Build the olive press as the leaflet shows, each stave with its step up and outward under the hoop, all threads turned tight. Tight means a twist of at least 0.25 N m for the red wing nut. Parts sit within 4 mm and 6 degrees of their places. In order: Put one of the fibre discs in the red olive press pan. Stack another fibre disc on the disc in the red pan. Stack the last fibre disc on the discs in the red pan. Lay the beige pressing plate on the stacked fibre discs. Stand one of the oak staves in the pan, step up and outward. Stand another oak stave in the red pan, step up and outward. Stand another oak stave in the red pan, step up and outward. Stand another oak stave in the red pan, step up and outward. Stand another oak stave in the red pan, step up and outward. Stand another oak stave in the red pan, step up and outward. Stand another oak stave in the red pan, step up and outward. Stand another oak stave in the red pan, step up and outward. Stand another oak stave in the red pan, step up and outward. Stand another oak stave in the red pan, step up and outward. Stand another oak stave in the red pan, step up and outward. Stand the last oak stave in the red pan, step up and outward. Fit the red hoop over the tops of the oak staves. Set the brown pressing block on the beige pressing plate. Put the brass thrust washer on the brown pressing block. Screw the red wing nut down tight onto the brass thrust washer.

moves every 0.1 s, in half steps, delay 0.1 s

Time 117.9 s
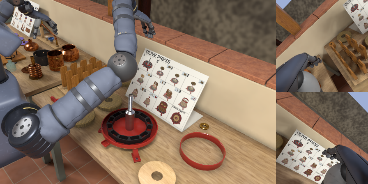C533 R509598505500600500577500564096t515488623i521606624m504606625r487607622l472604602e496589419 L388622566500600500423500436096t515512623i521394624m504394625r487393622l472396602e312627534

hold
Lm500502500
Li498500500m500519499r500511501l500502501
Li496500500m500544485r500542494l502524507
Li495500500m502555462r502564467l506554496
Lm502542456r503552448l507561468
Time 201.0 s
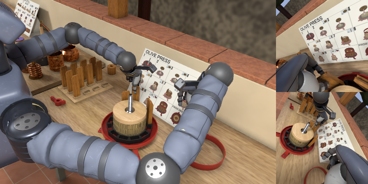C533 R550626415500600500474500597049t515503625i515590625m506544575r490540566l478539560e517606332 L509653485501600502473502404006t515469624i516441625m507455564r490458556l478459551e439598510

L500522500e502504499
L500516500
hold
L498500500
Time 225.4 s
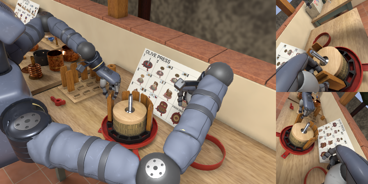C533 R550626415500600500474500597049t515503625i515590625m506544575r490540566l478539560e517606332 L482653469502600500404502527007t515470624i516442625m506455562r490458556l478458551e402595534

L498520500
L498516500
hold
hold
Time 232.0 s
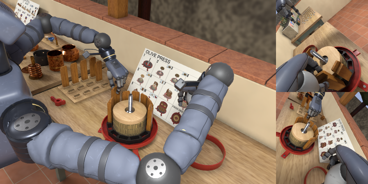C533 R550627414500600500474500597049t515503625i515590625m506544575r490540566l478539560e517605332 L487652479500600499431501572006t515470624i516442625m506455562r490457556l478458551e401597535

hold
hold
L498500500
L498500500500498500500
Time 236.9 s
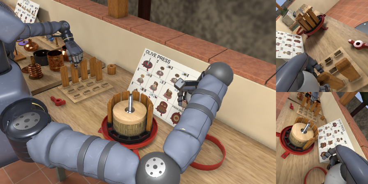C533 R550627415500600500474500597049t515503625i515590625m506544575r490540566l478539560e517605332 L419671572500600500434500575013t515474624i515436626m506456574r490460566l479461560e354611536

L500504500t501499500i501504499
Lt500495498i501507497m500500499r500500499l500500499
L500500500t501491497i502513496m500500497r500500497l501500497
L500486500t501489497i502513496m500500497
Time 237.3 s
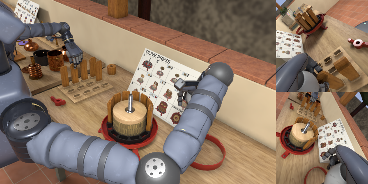C533 R550626415500600500474500597049t515503625i515590625m506544575r490540566l478539560e517605332 L419672572500600500434500575007t515471624i516441625m507456573r490460565l478461559e354612536

L500470498t501488497m500500497r500500497l501499497
L506462491500498500500t501487496i502512496m500500497r500500497l501499497
L518460477500492500500m500500497
L538462451500484500500m500500497r500500497l500500498
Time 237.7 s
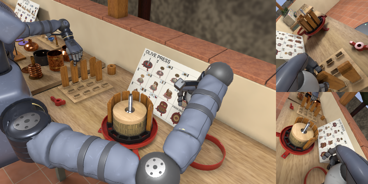C533 R550626415500600500474500597049t515503625i515590625m506544575r490540566l478539560e517605332 L420666571500600500433500575006t515470624i516442625m507456569r490460561l479460555e354611536

L554464424500474500500
L566466402500466500500t501488497m500500497r500500497l500500498
L569466389500464498500
L567470380500462498500
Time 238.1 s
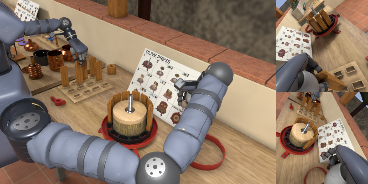C533 R550626415500600500474500597049t515503625i515590625m506544575r490540566l478539560e517605332 L432659554500600501420499560006t515470624i516442625m507456566r491460558l479460553e347610534

L563472379498460500500m500499497r499499499l500499499
L559472376498460500500e500490498
L556472373499460498500e513486505
L553474371499460498500r500499499l500499499e530480511
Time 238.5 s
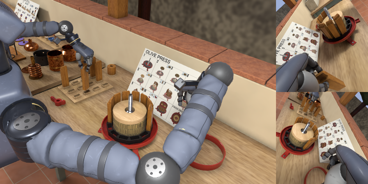C533 R550626415500600500474500597049t515503625i515590625m506544575r490540566l478539560e517605332 L445653528500600501406499535007t515470624i516442625m507455563r490459557l479459552e345609533

L547476369498458500500
L546478371498458500500
L546480373499456498500t502488497r500498499
L545482375499454498500
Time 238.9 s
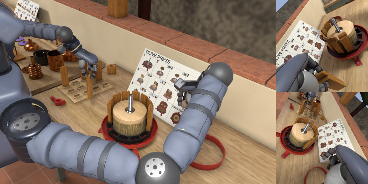C533 R550626415500600500474500597049t515503625i515590625m506544575r490540566l478539560e517605332 L456648500500600501400500506007t515470624i516442625m507455562r490458556l478458551e356604536

L547482377499454498500e669436496
L553486379499452498500
L557490380498450500500
L564496381498448500500e708448407
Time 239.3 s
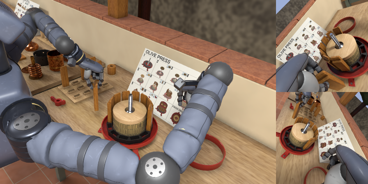C533 R550626415500600500474500597049t515503625i515590625m506544575r490540566l478539560e517605332 L466645475501600501404501472007t515470624i516442625m507455562r490457556l478458551e390591536

L572504385500446500500e692458380
L572516400500450498500e658480376
L570526420500456498500e620504390
L553532451498470500500e575516425
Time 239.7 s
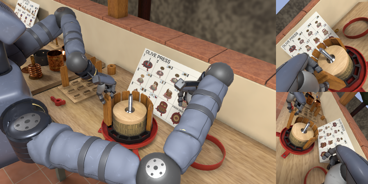C533 R550626414500600500474500597049t515503625i515590625m506544575r490540566l478539560e517605332 L481647452501600502421502439007t515470624i516442625m507455562r490457556l478458551e430583514

L533534483498486500500
L514522501500496498500
L503510503
hold
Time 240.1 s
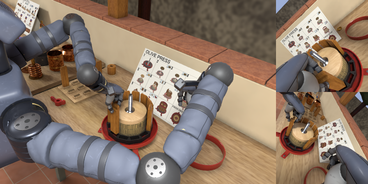C533 R550626415500600500474500597049t515503625i515590625m506544575r490540566l478539560e517605332 L488653448501600502428502431007t515470624i516442625m507455562r490457556l478458551e441586503

hold
hold
L498502500
L495506497
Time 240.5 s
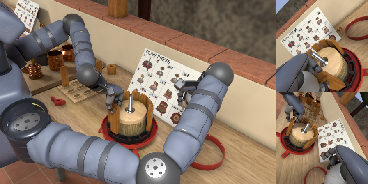C533 R550626415500600500474500597049t515503625i515590625m506544575r490540566l478539560e517605332 L488653448501600502428502431007t515470624i516442625m507455562r490457556l478458551e441587503

L495514497
L499520498
L500516500
hold
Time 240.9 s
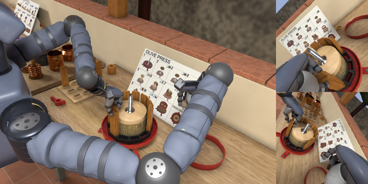C533 R550626415500600500474500597049t515503625i515590625m506544575r490540566l478539560e517605332 L487656448501600502428502431007t515470624i516442625m507455562r490457556l478458551e442588503

hold
hold
L500518500t501494498i501506498
L500532500t499500500i500501500
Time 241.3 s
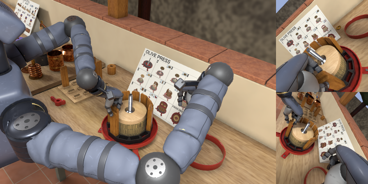C533 R550626415500600500474500597049t515503625i515590625m506544575r490540566l478539560e517605332 L487657448502600502428502431007t515470624i516442625m507455562r490457556l478458551e442589503

L500512500t500502500i500498500
L500480500t500502500i500497500
L498456500t500503500i499496500
L497448503500498500500t500507500i499490500m500500502r500501502l500501501e487470503
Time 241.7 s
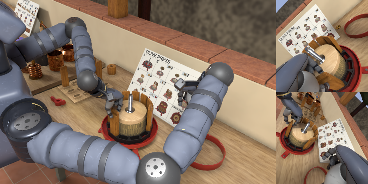C533 R550626415500600500474500597049t515503625i515590625m506544575r490540566l478539560e517605332 L487657448501600502428502431010t515473624i516440626m507455562r490457556l478458551e442590503

L493456523500492500500t500515500i499482500m500503504r500504503l501503503e478470513
L485468548500484500500t500518500i500479500m500501505r500501505l500502505
L476478579500474500500t500512500m500502508r500501504
L469482606500466500500t500505500m499500506r500499505l500500502
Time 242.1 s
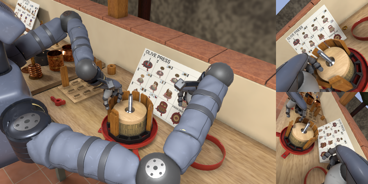C533 R550626414500600500474500597049t515503625i515590625m506544575r490540566l478539560e517605332 L485649452501600502432502427031t515486624i515423626m507457566r490460559l479461554e438585506

L464488621500462500500m499500506l501500502e425474559
L462492627500458500500r500500503e418468553
L464496627500458500500r500500502e418488553
L464502627500458502500l500500502e422508552
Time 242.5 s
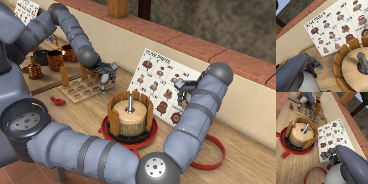C533 R550626415500600500474500597049t515503625i515590625m506544575r490540566l478539560e517605332 L477646480501600502458502409039t515491624i515416626m506457574r490459564l479461557e423581519

L466506630500458502500r500501501e426516546
L468510630500458500500r500501501l500500502e429518541
L470512631502458500500e437524535
L470514629502458500500e442522528
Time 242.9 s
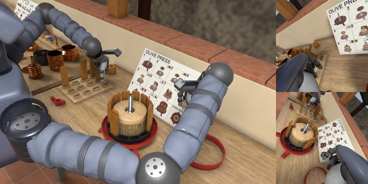C533 R550626415500600500474500597049t515503625i515590625m506544575r490540566l478539560e517605332 L470648508501600501488501401039t515491624i515416626m506457574r490460566l479461559e406583529

L470518629500458500500e448522523
L472518629500458500500e455522518
L472518629500458500500e466524515
L473516627500460500500e475520511
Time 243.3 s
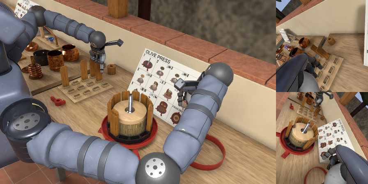C533 R550627415500600500474500597049t515503625i515590625m506544575r490540566l478539560e517605332 L464651536500600500519500402039t515491624i515416626m506457574r490460566l479461559e394588535

L470516629502460500500e486516507
L471518627502458500500e495518505
L474518623500460498500e507520504
L475518615500462498500e516520502
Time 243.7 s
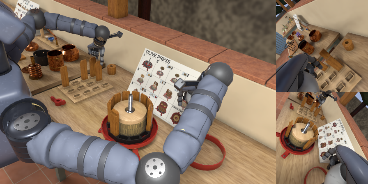C533 R550626415500600500474500597049t515503625i515590625m506544575r490540566l478539560e517605332 L458655563500600500548500412039t515491624i515416626m506457574r490460566l479461559e391593536

L480518594502470500500e523518499
L487518567502478500500
L494518534
L500520510502496499500
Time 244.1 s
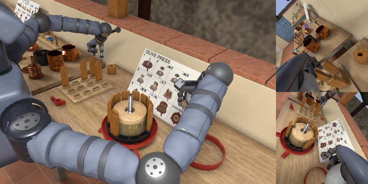C533 R550626415500600500474500597049t515503625i515590625m506544575r490540566l478539560e517605332 L454659582500600499565500424039t515491624i515416626m506457574r490460566l479461559e394597536

L500512502
L500504500
hold
hold
hold
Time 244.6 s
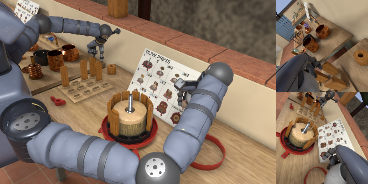C533 R550626415500600500474500597049t515503625i515590625m506544575r490540566l478539560e517605332 L454661582500600500566500425039t515491624i515416626m506457574r490460566l479461559e395598537

L500510500t500496500i500503500
L500524500t500488500i500511500
L500536500
L500542500t500490500i500512500
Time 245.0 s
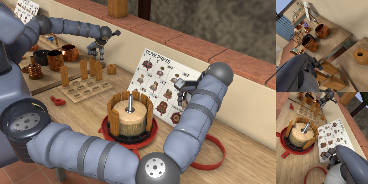C533 R550626415500600500474500597049t515503625i515590625m506544575r490540566l478539560e517605332 L454665582500600501565500424030t515484624i515422626m506457574r490460566l479461559e395599537

L498538500t500491500i500513500
L500528500t500491500i500513500
L500514500t500490500i500507500
Li500505499
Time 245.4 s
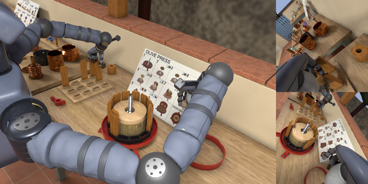C533 R550626415500600500474500597049t515503625i515590625m506544575r490540566l478539560e517605332 L454672582500600500566500424011t515473625i515437626m506457574r490460566l479461559e396603537

Lt500497499i501507498
L498498500t501494498i502512497m500500497r500500498l500500498
L498484500t501489496i502515495r500500497l501500497
L500466498500502500500i502512496m500500497e498480500
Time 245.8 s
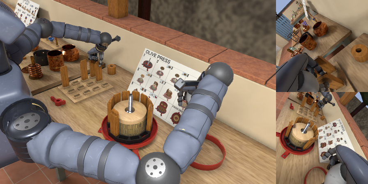C533 R550626415500600500474500597049t515503625i515590625m506544575r490540566l478539560e517605332 L454672582500600500566500424006t515470624i516441625m506457572r490460565l479461558e396603537

L509442488500508500500t502487496m500500497r500500497l501499497e493464496
L521424470500518500500m500500497r500500497
L538418441500536502500m500500497l500500498
L552420416500552502500m500500497r500500497l500500498
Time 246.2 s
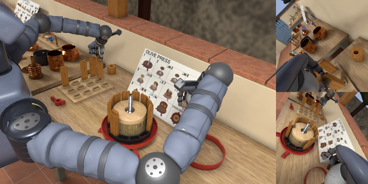C533 R550627415500600500474500597049t515503625i515590625m506544575r490540566l478539560e517605332 L456661579500600500560500420005t515470624i516442625m506456569r490460562l479460555e395597537

L560426401500558500500
L562432393500560500500m500500497r500499497l500499498e500460490
L563440389500560500500e511460486
L563444385500560500500m500500497l500499498e516464485
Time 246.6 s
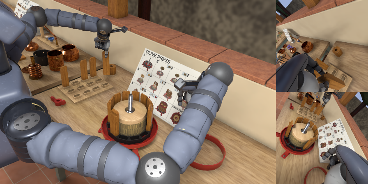C533 R550626415500600500474500597049t515503625i515590625m506544575r490540566l478539560e517605332 L469644556500600501518501402005t515469624i516442625m506456566r491460558l479460553e393589535

L562446385498558500500m500499498r499499499e522470485
L562448383498558500500e527470482
L560450383500558500500e532470479
L558452382500558500500m500499499r500499499l500499499e536472478
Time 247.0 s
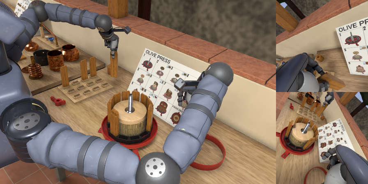C533 R550626415500600500474500597049t515503625i515590625m506544575r490540566l478539560e517605332 L483632531500600501475501403006t515469624i516442625m506455563r490459557l479459551e398582531

L559452380498558500500e538476476
L559456380498558500500e543478473
L557460378500558500500e546480470
L557460378500560500500e549482466
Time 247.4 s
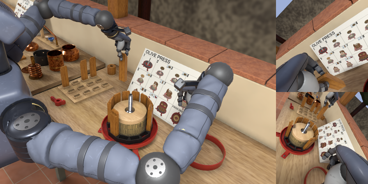C533 R550626415500600500474500597049t515503625i515590625m506544575r490540566l478539560e517605332 L494624509500600501441501420006t515469624i516442625m506454563r490458556l478458550e406576526

L557464378498562500500e551490467
L558468376498564500500e553496465
L558474376498568500500e558504462
L558482374499572498500e562514461
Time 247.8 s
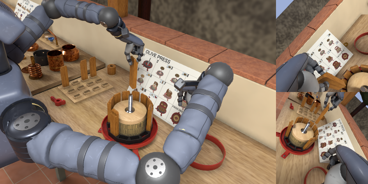C533 R550626415500600500474500597049t515503625i515590625m506544575r490540566l478539560e517605332 L507615479500600501408501460006t515469624i516442625m506454563r490458556l478458550e418573518

L560496374499580498500e566528462
L559512378498586500500e571542459
L551540393498590500500
L540570415498592500500
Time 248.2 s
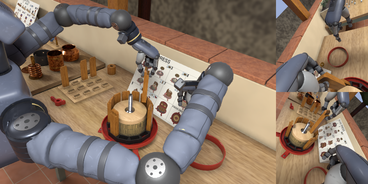C533 R550626415500600500474500597049t515503625i515590625m506544575r490540566l478539560e517605332 L520616452500600501402500519006t515469624i516442625m506454563r490458556l478458550e432578509

L521604452498580500500
L502624484498562500500
L485624511499540498500e498588526
L476608523499522498500e482566535
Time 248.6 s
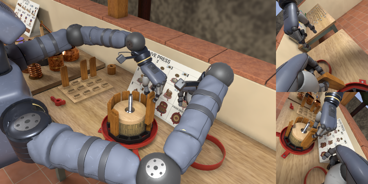C533 R550627415500600500474500597049t515503625i515590625m506544575r490540566l478539560e517605332 L523638443501600500426501567006t515469624i516442625m506454563r490458556l478458550e442599506

L476576523498510500500e481544528
L482548514
L492522506
hold
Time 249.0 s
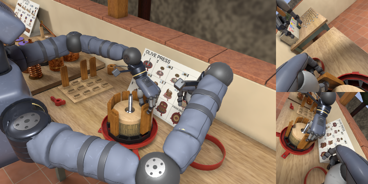C533 R550626415500600500474500597049t515503625i515590625m506544575r490540566l478539560e517605332 L519652447501600499430502572006t515469624i516442625m506454563r490458556l478458550e439609512

hold
hold
L500502498502496499500
L499506496500494498500
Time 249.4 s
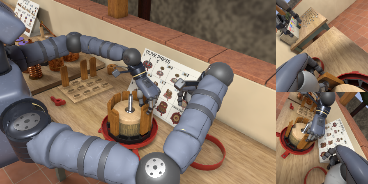C533 R550626415500600500474500597049t515503625i515590625m506544575r490540566l478539560e517605332 L519653447501600499430502571006t515469624i516442625m506454563r490458556l478458550e439610512

L499514496500496498500
L500520500
L500514500
hold
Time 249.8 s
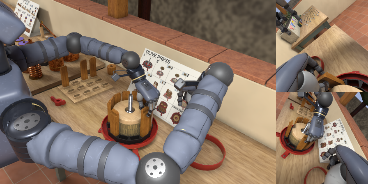C533 R550626415500600500474500597049t515503625i515590625m506544575r490540566l478539560e517605332 L519656446502600500428502570006t515469624i516442625m506454563r490458556l478458550e439610512

hold
L498518500t502490498i501509498r500499500
L498530500t500497499i500503499
L500512502t500501500i500499500r500501500
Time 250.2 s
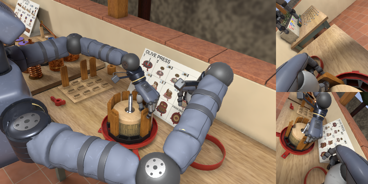C533 R550626415500600500474500597049t515503625i515590625m506544575r490540566l478539560e517605332 L519659446502600500428502570007t516469624i516441626m506454563r490457556l478458550e439611512

L500476502t500502500i500498500r500501500
L498440501t500503500i500497500
L493414504t500504500i500496500e495452503
L474404525t500512500i500486500m500501505r500500503l501502502e474448523
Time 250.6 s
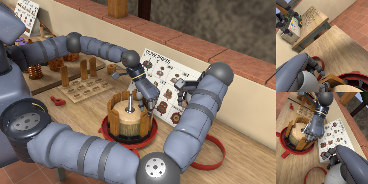C533 R550626415500600500474500597049t515503625i515590625m506544575r490540566l478539560e517605332 L519654446502600499428502570010t515472624i516439626m506454562r490458556l478458550e438610512

L449410550t500519500i499479500m500502507r500501503l501502505e454454541
L428432574500502502500t500515500i499482500m500500506r500501507l500501504e429472559
L412454588m500500506l500501506e412492568
L404476595i500496500m500500505e400506569
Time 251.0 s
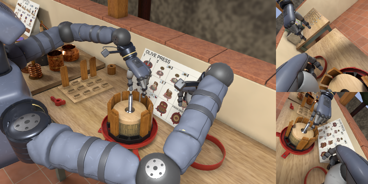C533 R550626415500600500474500597049t515503625i515590625m506544575r490540566l478539560e517606332 L507635458502600500429502570037t515489624i515418626m506456569r490459561l478460555e429601520

L404494597500502502500m500501504r500500502l500501504e391512563
L403506599500504502500r500500502e387520554
L403512599e383524545
L403520599501502502500r500500502e379526536
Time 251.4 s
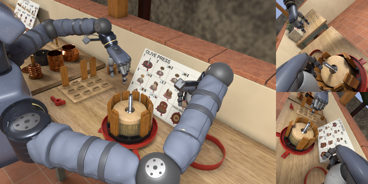C533 R550626415500600500474500597049t515503625i515590625m506544575r490540566l478539560e517605332 L487633479502600499430502571040t515491624i515416626m506456574r490459565l478461559e406603534

L406524597501502502500e382524524
L406526597500504502500e382524514
L406528597500504502500e384520504
L406528597
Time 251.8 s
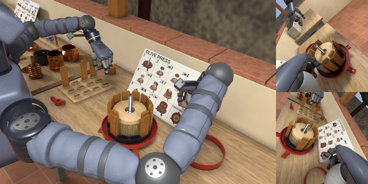C533 R550626415500600500474500597049t515503625i515590625m506544575r490540566l478539560e517605332 L467638500502600500431502572040t515491624i515416626m506456574r490459566l478461559e380608540

L406528597501502502500
L408528598
L408528596500502502500
L408530596499502504500
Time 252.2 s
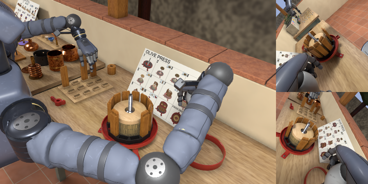C533 R550626415500600500474500597049t515503625i515590625m506544575r490540566l478539560e517605332 L447644521502600500432501573040t515491624i515416626m506456574r490459566l478461559e357612537

L408528596501504502500
L408526598
L408526598501502502500
L408530596
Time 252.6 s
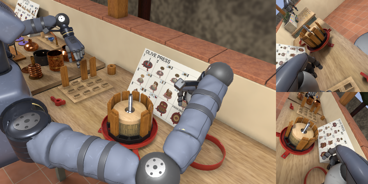C533 R550626415500600500474500597049t515503625i515590625m506544575r490540566l478539560e517605332 L427650541501600500433501574040t515491624i515416626m506456574r490459566l478461559e342612532

L411532590500502502500
L425532577
L443532561502502500500
L467532536
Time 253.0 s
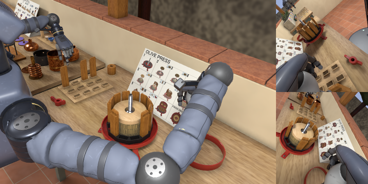C533 R550626415500600500474500597049t515503625i515590625m506544575r490540566l478539560e517605332 L409657559501600500434501575040t515491624i515416626m506456574r490459566l478461559e337612529

L487528511
L498516500
hold
L502500500
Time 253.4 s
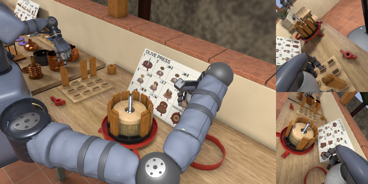C533 R550626415500600500474500597049t515503625i515590625m506544575r490540566l478539560e517605332 L406662562500600500434500575040t515491624i515416626m506456574r490459566l478461559e337612529

hold
L502502500t500496500i500503499
L502510499t500488500i500511499
L503522497i500512500
L503534497t500489500i500512500
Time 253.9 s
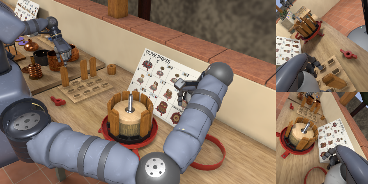C533 R550626415500600500474500597049t515503625i515590625m506544575r490540566l478539560e517605332 L407662563500600501434500575034t515487624i515420625m506456574r490459566l478461559e337612529

L502542499t500491500i500511500
L502538499t499491500i500512500
L500528498t500491500i501511500
L500516500t500491500i500505500
